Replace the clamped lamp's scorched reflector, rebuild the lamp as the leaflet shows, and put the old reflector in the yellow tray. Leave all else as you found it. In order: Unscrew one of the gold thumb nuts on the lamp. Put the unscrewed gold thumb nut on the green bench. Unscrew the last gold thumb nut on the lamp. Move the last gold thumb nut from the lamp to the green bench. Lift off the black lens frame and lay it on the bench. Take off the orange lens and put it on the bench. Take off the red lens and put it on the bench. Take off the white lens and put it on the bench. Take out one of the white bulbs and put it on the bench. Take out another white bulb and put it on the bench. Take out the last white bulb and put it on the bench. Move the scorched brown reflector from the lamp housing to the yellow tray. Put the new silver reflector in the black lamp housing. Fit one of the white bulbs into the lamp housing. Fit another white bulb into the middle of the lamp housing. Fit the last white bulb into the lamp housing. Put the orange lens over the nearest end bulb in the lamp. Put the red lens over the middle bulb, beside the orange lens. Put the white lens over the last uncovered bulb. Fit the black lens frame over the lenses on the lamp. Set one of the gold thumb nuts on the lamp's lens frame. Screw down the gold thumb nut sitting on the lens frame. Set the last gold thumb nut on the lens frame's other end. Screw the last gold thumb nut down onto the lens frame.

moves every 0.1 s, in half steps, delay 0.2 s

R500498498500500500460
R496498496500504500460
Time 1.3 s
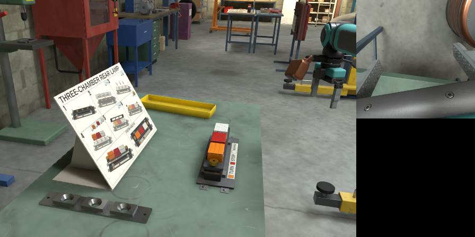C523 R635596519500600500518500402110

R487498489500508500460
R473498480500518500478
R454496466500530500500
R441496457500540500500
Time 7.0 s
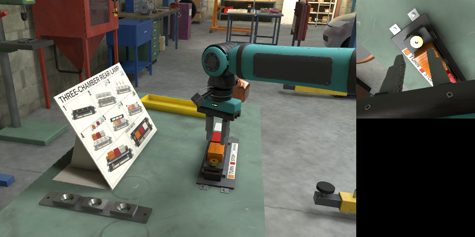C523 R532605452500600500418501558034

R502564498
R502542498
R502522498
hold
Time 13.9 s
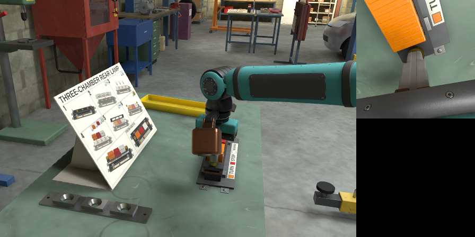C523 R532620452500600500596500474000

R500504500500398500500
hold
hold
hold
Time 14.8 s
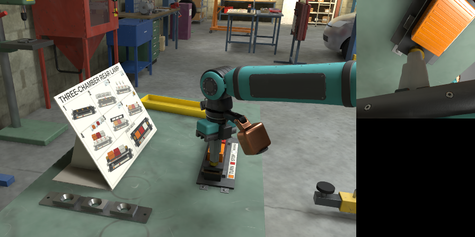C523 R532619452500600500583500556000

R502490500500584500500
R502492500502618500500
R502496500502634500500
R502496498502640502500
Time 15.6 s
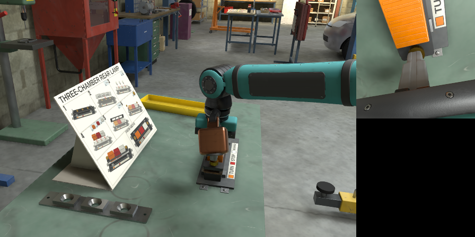C523 R532618452501600500595500468000

R502496498500642500500
R502496498500640500500
R502498498502640502500
R502498498502640500500
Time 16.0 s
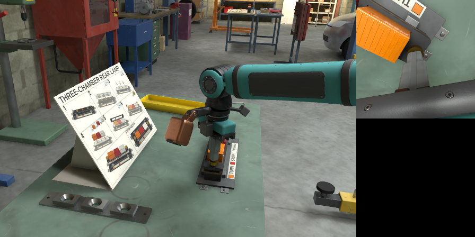C523 R532618452501600499545499411000

R502498498502640500500
R502498500502640500500
R502498500502640500500
R502498498502640500500
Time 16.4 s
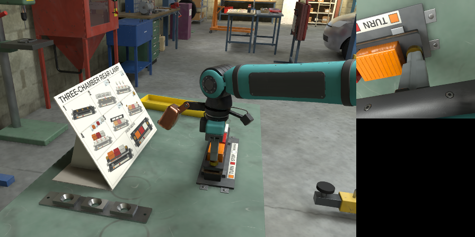C523 R532618452500600499469500405000

R502496498500640500500
R502496498500640500500
R502496498500640500500
R502498498502642500500
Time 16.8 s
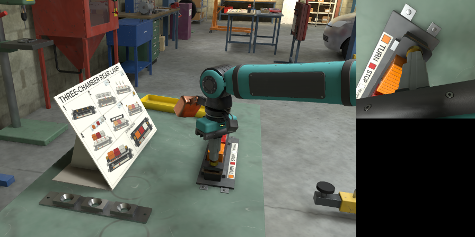C523 R532618452500600500411500454000

R502498498502642500500
R502498498500640498500
R502498498500640500500
R502498500500640500500
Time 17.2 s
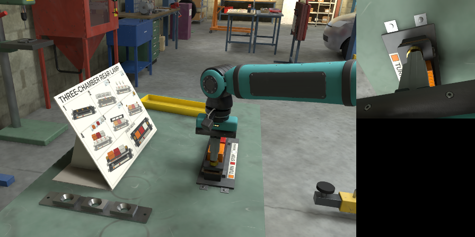C523 R532618452500600500404500529000

R502498498500640500500
R502498498500640500500
R502500498498634500500
R502508498498598500500
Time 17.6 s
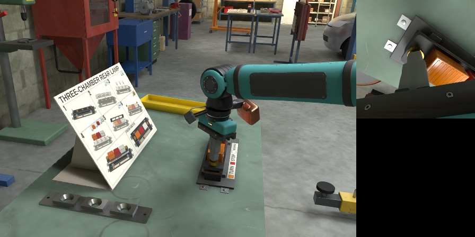C523 R532618452500600500452499588000

R502518500498548500500
R502518500500476500500
R502512500500414500500
R502512500500374498500
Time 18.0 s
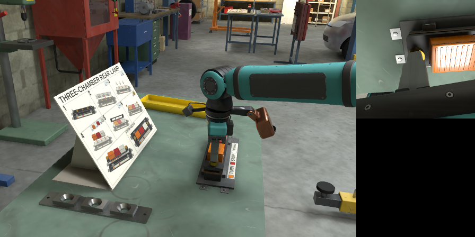C523 R532619452500600500510500600000

R502512500500354498500
R502512500500348500500
R502512500500346500500
R500512500500346502500
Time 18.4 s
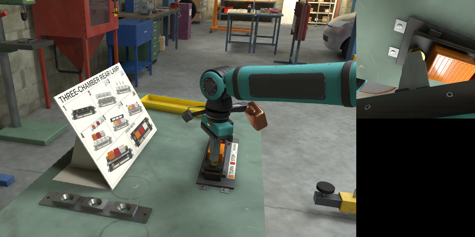C523 R532619452500600500457500591000

R500512500500346502500
R500512500500346502500
R500514500500346502500
R498514500500346502500
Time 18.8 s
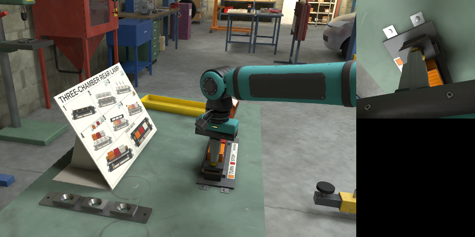C523 R532619452500600500404500529000

R498514500500346502500
R498514500500346500500
R498514500500346500500
R498514498498346500500
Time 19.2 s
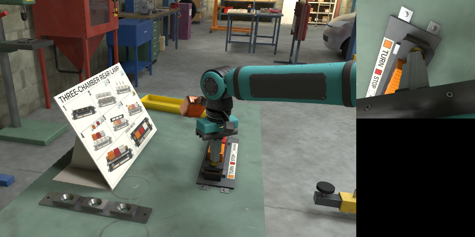C523 R532619452500600500414500449000

R496514498498346502500
R496514498498346502500
R498514498498346502500
R498514496498346500500
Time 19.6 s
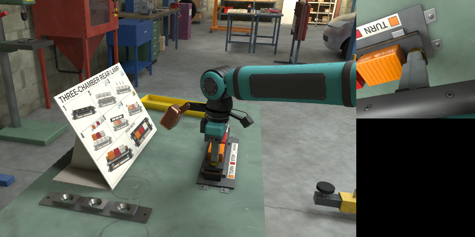C523 R532619452501600501481501402000

R498514496498344500500
R498514496498344500500
R498514496498346500500
R498514496498346500500
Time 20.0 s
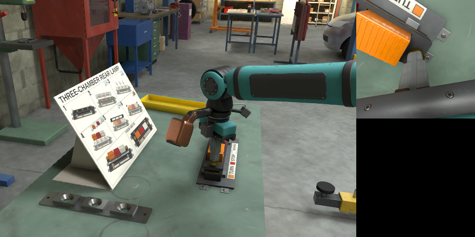C523 R532619452500600501560501420000

R500514494498346500500
R500514494498346498500
R500514496500354498500
R502514496500392498500
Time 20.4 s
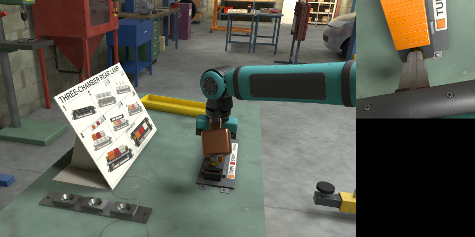C523 R532619452500600501598500481000

R502514496
R502514496498474500500
hold
hold
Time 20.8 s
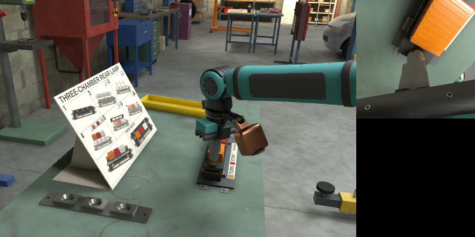C523 R532619452500600501585500553000

hold
R502502496
R502492496500506500500
R502488496500542500500
R502488496500584500500
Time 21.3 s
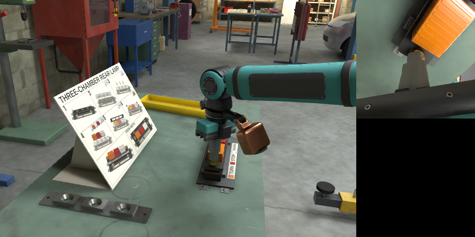C523 R532619452500600500583500556000

R502490498500616500500
R502496500500632500500
R502498500500638502500
R502498500500640502500
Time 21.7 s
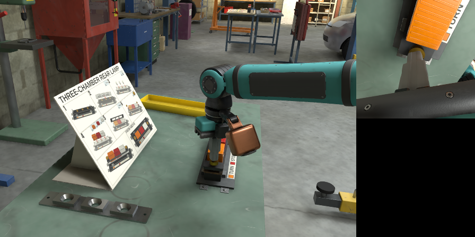C523 R532618452500600500597500524000

R502496498500642502500
R502496498500642500500
R502498498500640500500
R502498498500640500500
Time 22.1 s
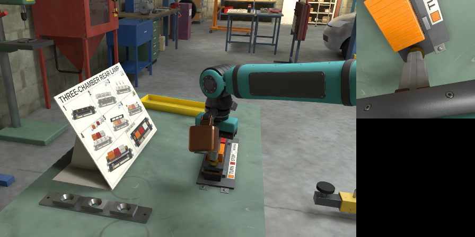C523 R532618452500600500587500450000

R502498498502640502500
R502498498502640500500
R504498498502640500500
R502498498502640500500
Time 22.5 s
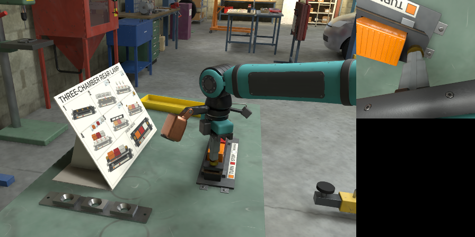C523 R532618452501600499527499404000

R502496498502640500500
R502496498502640500500
R502496498502640500500
R502498498500640500500
